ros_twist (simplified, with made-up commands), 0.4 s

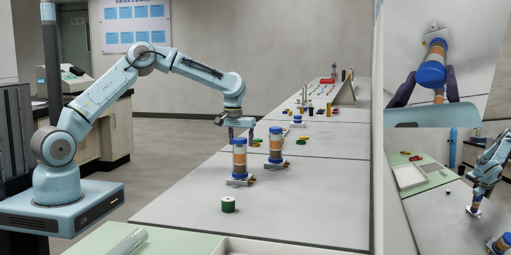R 534 372 149, -1 0 -100, -100 5 1, 59. Camera 967 -1145 498, -35 92 -18, 93 36 -3

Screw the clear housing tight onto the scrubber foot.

twist: {linear: {x: 0.003, y: 0.000, z: 0.000}, angular: {x: 0.00, y: 0.00, z: 0.02}}
gripper: {position: 0.046}
